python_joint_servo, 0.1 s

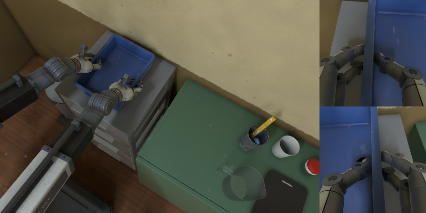R joints -6 77 96 -11 -25 104, 744 -121 64, 79 0 -61, 0 -100 0, 2, tips 0 -8 145, 12 16 146, -12 6 146. L joints -10 80 118 -13 -34 108, 748 75 64, 72 0 -69, 0 -100 0, 2, tips 0 8 145, 12 -17 146, -12 -6 146. Torso joints 703. Camera 334 -431 1006, 37 16 -92, 52 -86 5
right.servo_j([-0.100, 1.340, 0.096, -0.194, -0.435, 1.812])
right.gripper.move(0.002)
right.move_thumb(0.000, -0.008, 0.145)
right.move_index(0.012, 0.016, 0.146)
right.move_middle(-0.012, 0.006, 0.146)
left.servo_j([-0.180, 1.388, 0.118, -0.230, -0.600, 1.886])
left.gripper.move(0.002)
left.move_thumb(0.000, 0.008, 0.145)
left.move_index(0.012, -0.017, 0.146)
left.move_middle(-0.012, -0.006, 0.146)
torso.move(0.703)

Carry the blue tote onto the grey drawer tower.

right.servo_j([-0.105, 1.319, 0.099, -0.197, -0.415, 1.815])
right.gripper.move(0.000)
right.move_thumb(0.000, 0.012, 0.134)
right.move_index(0.012, 0.001, 0.140)
right.move_middle(-0.012, -0.008, 0.139)
left.servo_j([-0.175, 1.366, 0.120, -0.233, -0.578, 1.885])
left.gripper.move(0.000)
left.move_thumb(0.000, -0.012, 0.133)
left.move_index(0.012, 0.000, 0.140)
left.move_middle(-0.012, 0.007, 0.138)
